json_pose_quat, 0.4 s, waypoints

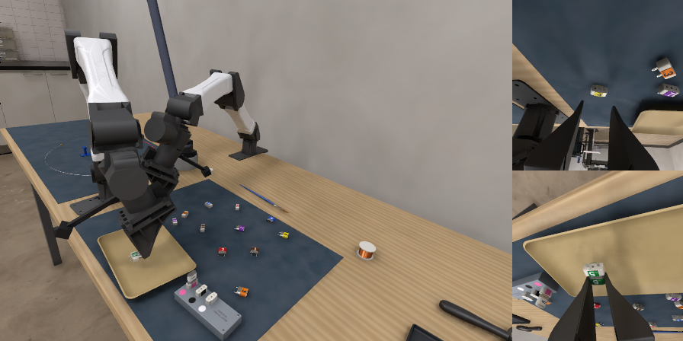R 373 -374 41, 25 29 -92, -95 26 -18, 18. L 205 -228 39, -20 -49 -85, 91 -41 2, 36. Camera 813 -586 439, -57 71 -41, 76 65 8
{"right": {"position": [0.373, -0.374, 0.041], "rotation": [0.193, -0.606, 0.770, 0.038], "gripper": 0.018}, "left": {"position": [0.205, -0.228, 0.039], "rotation": [0.157, 0.811, 0.518, -0.222], "gripper": 0.036}}

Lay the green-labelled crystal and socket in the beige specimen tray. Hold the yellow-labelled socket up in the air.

{"right": {"position": [0.371, -0.377, 0.019], "rotation": [0.191, -0.606, 0.771, 0.036], "gripper": 0.008}, "left": {"position": [0.204, -0.230, 0.016], "rotation": [0.143, 0.813, 0.521, -0.217]}}
